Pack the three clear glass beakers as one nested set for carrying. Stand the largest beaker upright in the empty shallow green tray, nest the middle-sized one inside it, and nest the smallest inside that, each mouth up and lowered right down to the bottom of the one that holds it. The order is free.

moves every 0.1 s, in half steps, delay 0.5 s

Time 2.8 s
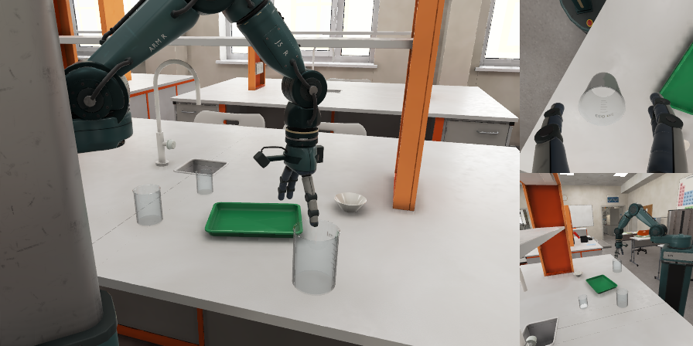C520 R515585426500600500466500594106t500437622i510562623m490562623e474488416

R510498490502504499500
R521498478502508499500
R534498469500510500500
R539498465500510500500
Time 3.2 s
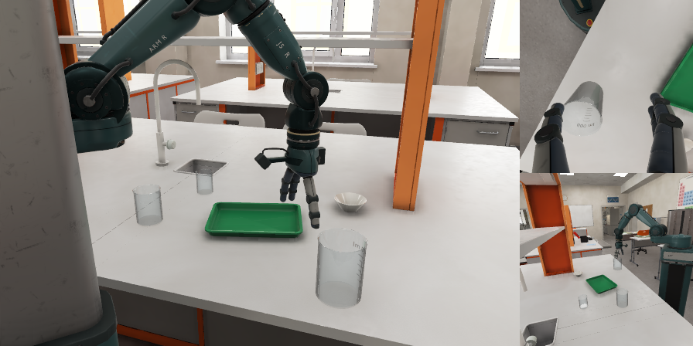C520 R515585426500600500467500594106t500437622i510562623m490562623e475488415

R531498471499508498500
R519498482499506498500
R508498491
hold
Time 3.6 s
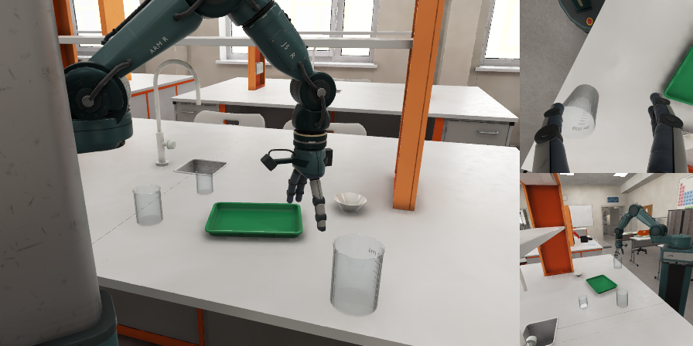C520 R519585423500600501471499596106t500437622i510562623m490562623e476489413

hold
hold
hold
R497498502
